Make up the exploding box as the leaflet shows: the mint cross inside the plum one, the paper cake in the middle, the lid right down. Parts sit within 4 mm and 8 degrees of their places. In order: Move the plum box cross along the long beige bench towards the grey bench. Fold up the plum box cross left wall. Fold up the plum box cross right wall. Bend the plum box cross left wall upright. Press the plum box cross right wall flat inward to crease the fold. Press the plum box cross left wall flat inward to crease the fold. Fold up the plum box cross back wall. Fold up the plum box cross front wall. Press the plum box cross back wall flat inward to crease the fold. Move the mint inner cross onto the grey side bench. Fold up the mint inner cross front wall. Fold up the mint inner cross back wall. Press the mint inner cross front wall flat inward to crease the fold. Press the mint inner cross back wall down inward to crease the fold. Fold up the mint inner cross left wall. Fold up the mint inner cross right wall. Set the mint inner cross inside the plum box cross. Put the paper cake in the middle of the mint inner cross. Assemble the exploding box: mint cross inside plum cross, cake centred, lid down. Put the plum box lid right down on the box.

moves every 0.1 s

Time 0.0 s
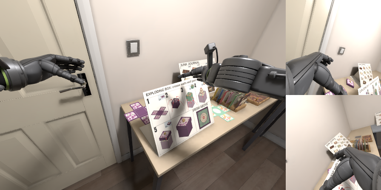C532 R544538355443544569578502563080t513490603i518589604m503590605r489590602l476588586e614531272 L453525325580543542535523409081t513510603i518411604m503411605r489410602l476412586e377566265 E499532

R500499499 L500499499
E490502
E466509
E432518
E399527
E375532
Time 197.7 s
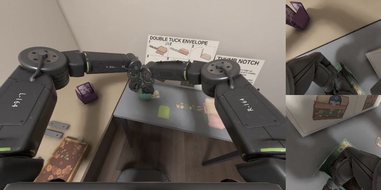C550 R498630366439579499579561511000t518538568i515539604m505536562r492533556l481532550e557554314 L494616365563576515577436502000t518463568i514456606m505464562r492466556l481467550e432544312 E500550

R500498499 L500486500i500504499
R500492499e496493501 L497489499i500505498
R503487499 L495493499499500501500
R514484499t500500499i497520501 L494497498
R528483501i497516501 L494498498499500502500
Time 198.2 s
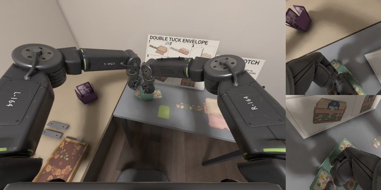C550 R500626365439579498579560511000t518537568i512558608m505536562r492533556l481532550e558551313 L493613365563577514577436502000t518464568i515462604m505464562r492466556l481467550e430542311 E500550

R544483503 L494499498499500501500i500499500
R555483504499499501500i501491499 L495500498499500501500
R562489505498499503500i502483498e543497491 L494500498498500501500
R564496505496499505500i502483498e543503488 L494501498498500502500
R558506505496500505500e535509489 L494500499498500502500
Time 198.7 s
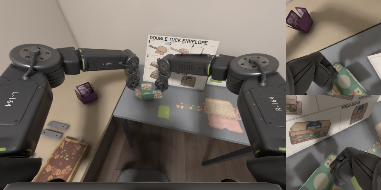C550 R521621368437577496577563510000t518537567i514546606m505536562r492533556l481532550e573548310 L490613364561578512578438503000t518464568i515463604m505464562r492466556l481467550e429542311 E500550

R549514504497500504500i501493498e526512491 L495501499498500502500
R532519502 L501502500498499502500
R516520500 L508503500
R505515499 L517505501499500501500
R500509499500500500500 L525508501
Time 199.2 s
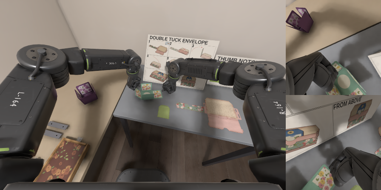C550 R531628369435576494575565509000t518537567i514540605m505536562r492533556l481532550e580552308 L493614365560580511580440505000t518464568i515463604m505464562r492466556l481467550e432543311 E500550

L529516501
L530524501
L526529501
L520530501
L513526500
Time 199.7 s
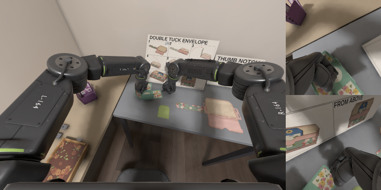C550 R531629369435575494575566509000t518537567i514540605m505536562r492533556l481532550e579552308 L503624366559580510580440505000t518464568i515463604m505464562r492466556l481467550e443550313 E500550

L508522499
L503518499
L501516499e510508500
L500511499e507507500
R500499499 Le505504500
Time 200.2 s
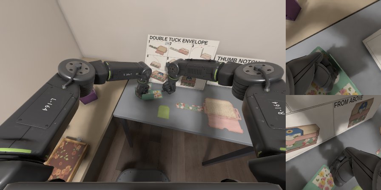C550 R531629369435575494575566509000t518537567i514540605m505536562r492533556l481532550e579553308 L504631366559580510580440505000t518464568i515464603m505464562r492466556l481467550e447554313 E500550

Li500499501
Li499497501
L500501499
Li499494502
Li498492503
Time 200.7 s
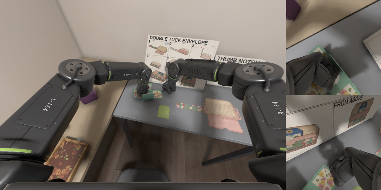C550 R531628369435575494575566509000t518537567i514540605m505536562r492533556l481532550e579553308 L504631366559580511580440505000t518463568i515465602m505464562r492466556l481467550e447554313 E500550

Li498491503
R503499498 Li498490503
R506500498
R505503498 Li498489503
R501506498
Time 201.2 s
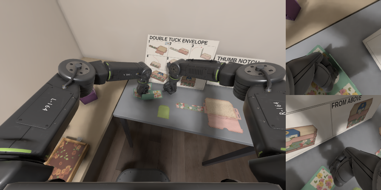C550 R532629368435575494575566509000t518537567i514540605m505536562r492533556l481532550e580553308 L504630366560580511580440505000t518464568i515464603m505464562r492466556l481467550e447554313 E500550

R497506498 Li498488504
R495504498
R494502499 Li498487504
R494501499 Li498488503
R494500499 Li498487504
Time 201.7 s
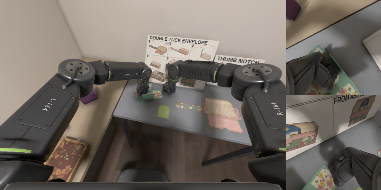C550 R531630368435575494575566509000t518537567i515538604m505536562r492533556l481532550e579554309 L504630366560580511580440505000t518463568i515463603m505464562r492466556l481467550e447554313 E500550

R494500499 Li497486504
R495499498i499503501 Li497485504
R495498499
R496497499
R496495499
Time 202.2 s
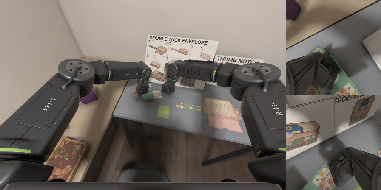C550 R530630368435576495575566509000t518537567i514541605m505536562r492533556l481532550e579553309 L504630366560580511580440505000t518463568i515463604m505464562r492466556l481467550e447554313 E500550

R496492499i500501500
R496489498i500501500
R495486498i500501500
R493484499i500498500 Li497485504
R492484499i500497499
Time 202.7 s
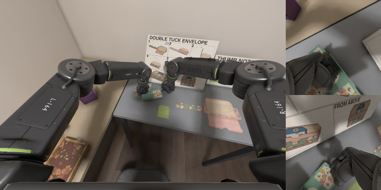C550 R528625368435576495575565509000t518537567i513546606m505536562r492533556l481532550e579551309 L504630366560580511580440505000t518463568i515463604m505464562r492466556l481467550e447554313 E500550

R491485499i501495499 Li497484504
R490487498 Li497483504
R490488498i501494498 Li497482504
R499492499e500493499 Li497482504
R510497501i501493498
